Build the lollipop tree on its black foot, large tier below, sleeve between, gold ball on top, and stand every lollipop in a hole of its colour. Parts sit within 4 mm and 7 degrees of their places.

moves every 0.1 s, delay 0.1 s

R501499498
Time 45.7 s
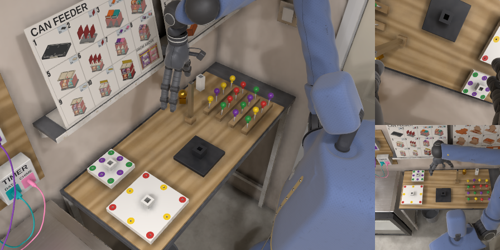C545 R494697489500600500466500406152t500408677i515590678m485590678e593615543

R501498499
R501494499e499496501
R500489499e499491501
R500485498e498486502
R501482498e498483502
R501477498e499480501
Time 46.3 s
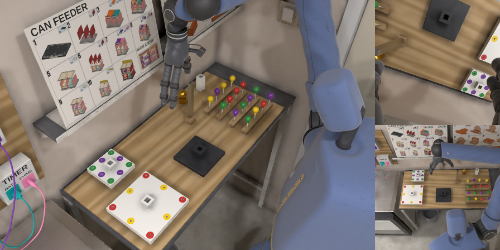C545 R494693489500600499466500406152t500408677i515590678m485590678e593611543

R501473499e500478499
R501472499e501477498
R501475498e500478500
R501478498e498480501
R500479498e498481501
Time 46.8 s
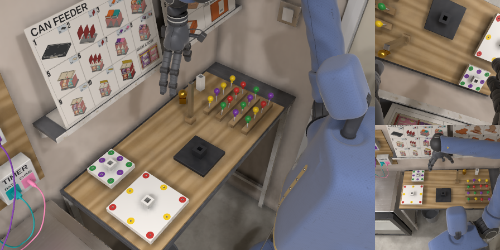C545 R494680489500600499466500406152t500408677i515590678m485590678e593599542

R500479498e499481502
R501478498e499480502
R501477498e499479501
R501478499e499480502
R501478498e499480501
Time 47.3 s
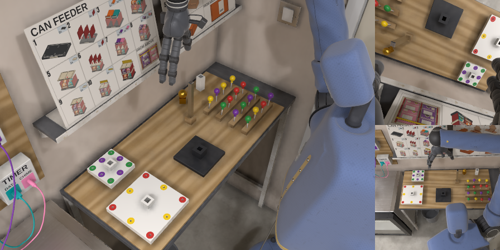C545 R494669489500600499466500406152t500408677i515590678m485590678e593588542

R501479498e499480502
R501478498e499479501
R501478499e499480502
R501477498e499480501
R501479498e498481502
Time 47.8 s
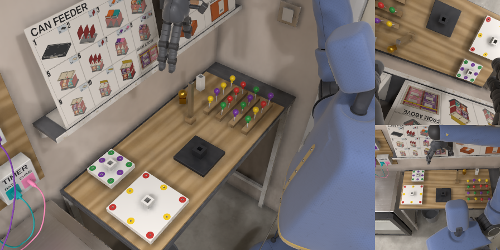C545 R494658489500600500466500406152t500408677i515590678m485590678e593577542

R501479498e499480502
R500478499e499480502
R500476498e499479501
R501477498e499479501
R501478498e499480501
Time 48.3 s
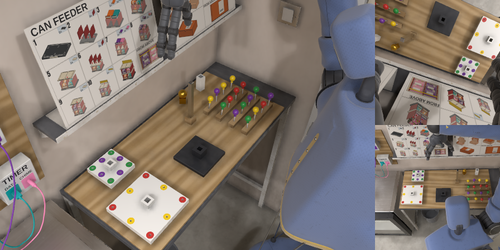C545 R494646490500600499466500406152t500408677i515590678m485590678e593565542

R501479498e499481502
R501479498e499481502
R501479498e499480502
R501480498e498481503
R501483498e497483505
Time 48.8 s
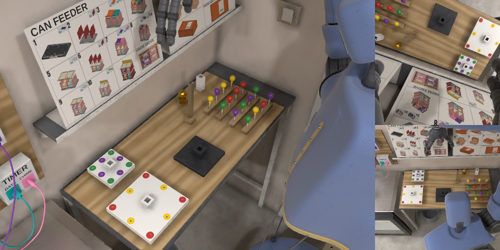C545 R494635489500600499466500406152t500408677i515590678m485590678e593554542

R501488499e497487505
R501493499e499493503
hold
hold
hold
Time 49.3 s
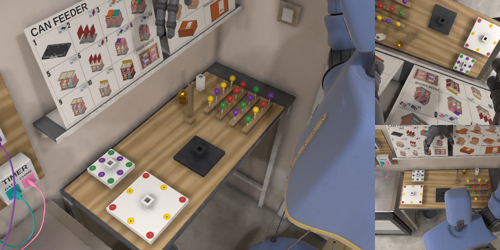C545 R494630490500600499466500406152t500408677i515590678m485590678e593548544

B499504496
B496510489
B493519480
B491527472
B488535464
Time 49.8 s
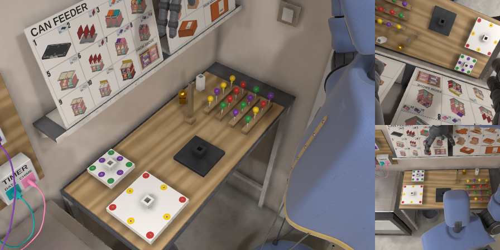C545 R497630490500600499462499408152t500408677i515590678m485590678e596548540

B486542456
B484548450
B483554444
B482559439
B481563434
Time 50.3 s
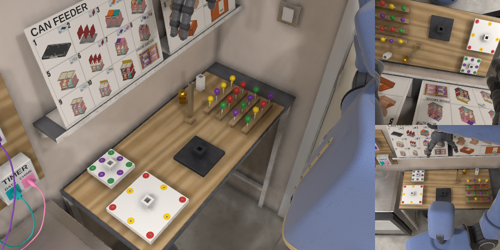C545 R509630485500600499446499416152t500408677i515590678m485590678e614548519

B479566432
B479568430
B479568429
B479569429
B479567431
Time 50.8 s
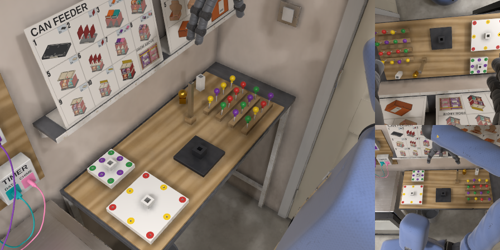C545 R524630476500600499426500433152t500408677i515590678m485590678e634548483

B480564434
B481561437
R500499499 B483557442
B484551447
B485544453
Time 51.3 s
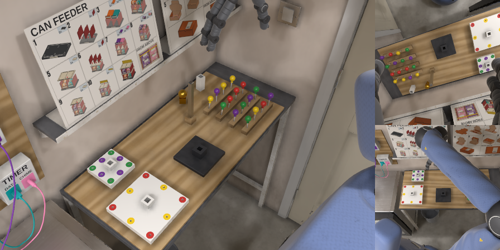C545 R535630465500600499413500451152t500408677i515590678m485590678e644549444

B487538461
B490530469
B493522477
B495514485
hold
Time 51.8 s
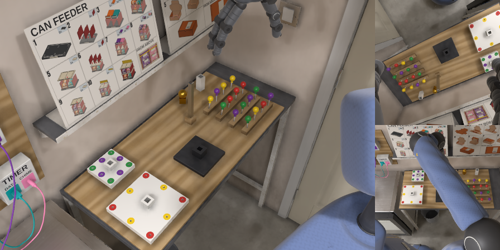C545 R539630458500600499407500462152t500408677i515590678m485590678e646549422

hold
hold
hold
hold
R495506502501500501500t500504500i500496500m500496500
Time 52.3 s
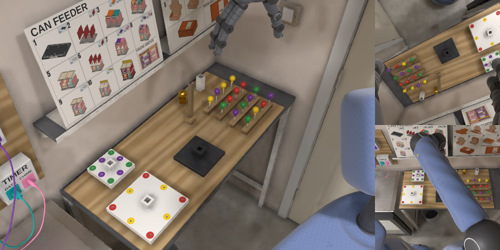C545 R540630458500600499407500463152t500408677i515590678m485590678e646548420

R493515511501500502500t500512500i500488500m500488500
R490526521501499503500
R486533527502499504500t500510499i500490499m500490499
R484536528502499504500t500507499i500490499m500490499e499520531
R483536528503499505500t500506500i500489500m500489500e499520529
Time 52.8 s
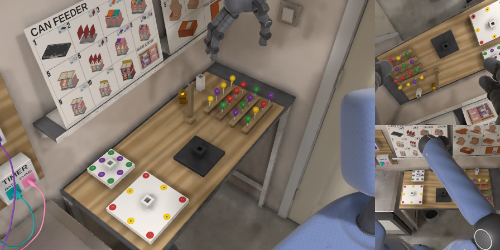C545 R535643468496600501408496462131t500422677i515576678m485576678e646555430

R483536527503499505500t500506500i500488500m500488500e499522530
R483537528503499505500t500507500i500487500m500487500e499524531
R483537530503499505500t500508500i500488500m500488500e498525530
R483537530503499505500t500508500i500488500m500488500e497525529
R484537530503499505500t500508500i500488500m500488500e497525528
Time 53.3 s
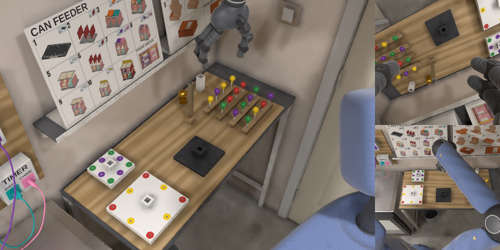C545 R526663485488599505409491460101t500433677i515557678m485557678e643565445

R484537529503499506500t500509500i500488500m500488500e497526527
R484537529503499506500t500510500i500488500m500488500e496526526
R484537529503499505500t500510500i500488500m500488500
R483537530503500505500t500510500i500488500m500488500
R483537530503500505500t500511500i500495500m500495500
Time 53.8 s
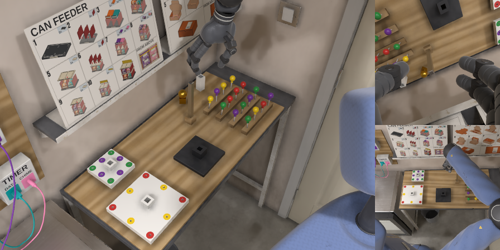C545 R518684501480598509410486458069t500448677i515539678m485539678e639578458

R483537530503499506500t500512500i500496500m500496500e494528523
R484537530503499506500t500512500i500498500m500498500e493528521
R485536528503499505500t500502500i500497500m500497500
R485533527503499505500t500511498i500489498m500489498
R488525521t500503500i500499500m500499500
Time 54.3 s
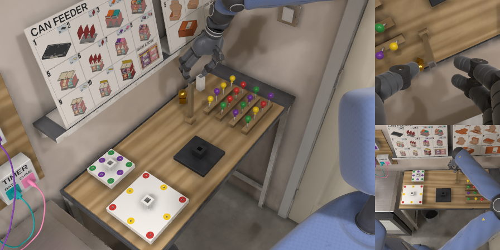C545 R509704518472595512412480456049t500461677i515532678m485532678e634592470

R492517513502500503500t500514497i500493498m500492498
R496507505t500500501i500505501m500505501
Rt500498501
hold
hold
